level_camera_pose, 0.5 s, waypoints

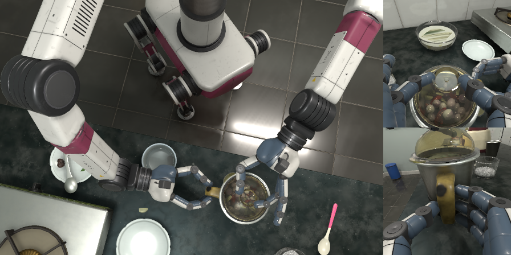R 37 871 30, 97 19 -17, -17 0 -98, 18, tips 0 -19 145, 23 19 147, 0 17 147, -23 18 146. L 135 770 17, -51 44 -74, -82 2 58, 32, tips 0 25 144, 23 -78 145, 0 -25 146, -23 -78 145. Camera 947, 0 98 22, 100 0 0
R509718258597519483483500402018t500500500i500500500m500500500r500500500 L534693254449544426418502558032t500500500i500500500m500500500r500500500

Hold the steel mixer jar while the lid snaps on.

R509718257597519483483500402001t500527486i500485495m500484494r500486495 L534694254449544426418501558017t500472487m500542477
